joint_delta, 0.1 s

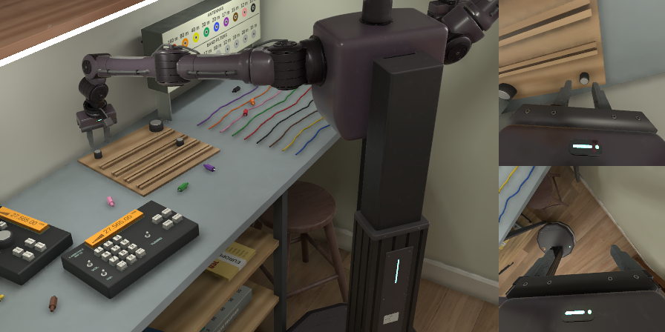R joints 17 135 -7 126 -72 42 123, 327 -393 330, 0 0 -100, 0 -100 0, 110. L joints 81 59 -101 26 -62 20 75, 522 681 78, 25 4 -97, -20 98 -1, 39. Torso joints 808. Base. Camera -1244 736 1038, 81 -25 -53, -31 -95 -3

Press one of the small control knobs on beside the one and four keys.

R503503502500497505498500 L492416378381553616563500 T497 B500500500
